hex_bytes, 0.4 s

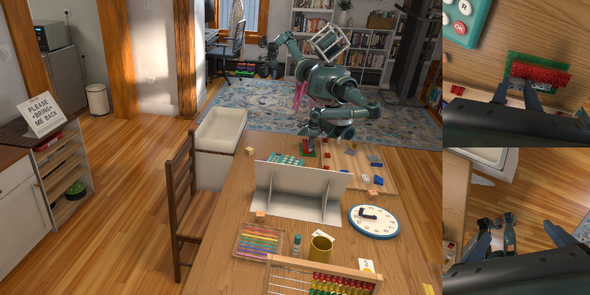R 365 714 2324, 0 100 0, -34 0 94, 110. L 559 963 1739, 0 100 0, 16 0 99, 31. Base. Camera 1768, 1 49 87, 100 -1 0

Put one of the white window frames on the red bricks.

800800800800800800000801801884800800800D05800800800
